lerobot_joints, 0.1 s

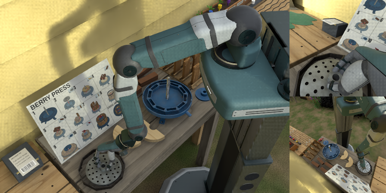R joints -1 100 89 -54 41, 522 44 31, 24 40 -88, 86 -51 0, 23, tips 16 27 124, 21 65 125, 4 66 125. Torso joints 986. Base. Camera 401 710 1153, -6 -68 -73, -100 9 -1
{"j1.pos": -1.3, "j2.pos": 100.2, "j3.pos": 89.0, "j4.pos": -54.4, "j5.pos": 41.4, "grip.pos": 24, "thumb_x.pos": 15.5, "thumb_y.pos": 27.0, "thumb_z.pos": 124.4, "index_x.pos": 21.0, "index_y.pos": 64.6, "index_z.pos": 125.1, "middle_x.pos": 3.6, "middle_y.pos": 66.3, "middle_z.pos": 125.5, "t1.pos": 985.6, "forward.pos": 0.0, "left.pos": 0.0, "turn_left.pos": 0.0}

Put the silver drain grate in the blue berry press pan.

{"j1.pos": 0.5, "j2.pos": 94.1, "j3.pos": 98.2, "j4.pos": -57.4, "j5.pos": 40.9, "grip.pos": 9, "thumb_x.pos": 18.5, "thumb_y.pos": 56.5, "thumb_z.pos": 113.7, "index_x.pos": 20.1, "index_y.pos": 45.1, "index_z.pos": 118.1, "middle_x.pos": 4.4, "middle_y.pos": 54.8, "middle_z.pos": 121.2, "t1.pos": 985.9, "forward.pos": 0.0, "left.pos": 0.0, "turn_left.pos": 0.0}
